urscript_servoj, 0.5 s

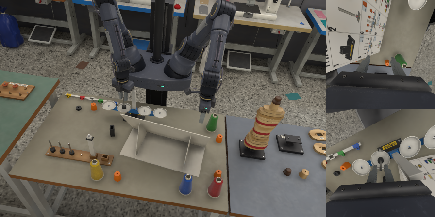R joints -28 33 -14 131 -29 25 61, 322 -129 152, 0 0 -100, 32 95 0, 20. L joints 3 25 -6 100 -21 54 -86, 458 296 236, 0 0 -100, -100 0 0, 60. Torso joints 569. Base. Camera 1326 177 1099, -71 -6 -70, -14 99 6
servoj([-0.4911, 0.5673, -0.2492, 2.2889, -0.4986, 0.4392, 1.0674]) # right
rq_move(209) # right
servoj([0.0526, 0.4434, -0.1089, 1.7407, -0.3734, 0.9388, -1.5064]) # left
rq_move(117) # left
set_torso([0.569])
set_base([0.000, 0.000, 0.0000])

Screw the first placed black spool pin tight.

servoj([-0.2544, 0.5527, 0.0238, 2.2882, -0.7542, 0.5220, 0.2047]) # right
set_base([0.000, 0.000, -0.0001])
